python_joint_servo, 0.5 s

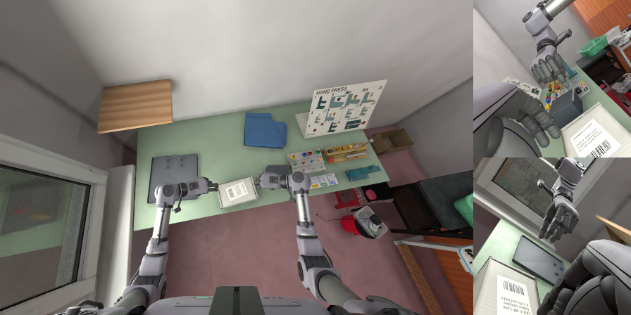R joints -2 5 94 65 -86 -85, 370 -113 166, 4 39 -92, 8 92 39, 0, tips 21 44 80, 20 47 124, 5 44 75, -11 40 66, -27 37 60. L joints -11 9 105 67 -77 -78, 350 130 179, 10 -38 -92, -24 89 -39, 40, tips 15 -20 124, 23 -74 125, 5 -74 125, -11 -40 66, -27 -38 59. Torso joints 658. Base. Head 0 69. Camera 216 0 985, 36 0 -93, 0 -100 0
right.servo_j([-0.040, 0.090, 1.649, 1.134, -1.501, -1.491])
right.gripper.move(0.000)
right.move_thumb(0.021, 0.044, 0.080)
right.move_index(0.020, 0.047, 0.124)
right.move_middle(0.005, 0.044, 0.075)
right.move_ring(-0.011, 0.040, 0.066)
right.move_little(-0.027, 0.037, 0.060)
left.servo_j([-0.190, 0.152, 1.825, 1.169, -1.344, -1.364])
left.gripper.move(0.040)
left.move_thumb(0.015, -0.020, 0.124)
left.move_index(0.023, -0.074, 0.125)
left.move_middle(0.005, -0.074, 0.125)
left.move_ring(-0.011, -0.040, 0.066)
left.move_little(-0.027, -0.038, 0.059)
torso.move(0.658)
base.move(0.000, 0.000, 0.000)
head.move(-0.002, 1.200)

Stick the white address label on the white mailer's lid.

finish()
